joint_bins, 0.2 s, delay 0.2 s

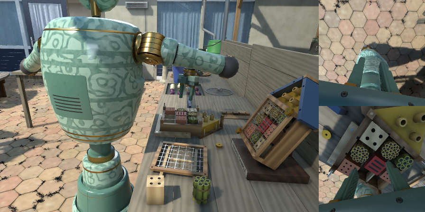R joints 64 64 -67 115 121 -114 109, 383 -303 162, -13 5 -99, -39 -92 0, 56. L joints 25 63 -24 128 117 -130 -54, 344 330 161, 0 -1 -100, 54 -84 1, 29. Torso joints 383. Base. Camera -720 -554 514, 88 32 -34, 35 -94 1

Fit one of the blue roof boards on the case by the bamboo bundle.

128 138 125 138 119 137 114 130 128 128 128 128 128 128 128 68 129 128 128 128
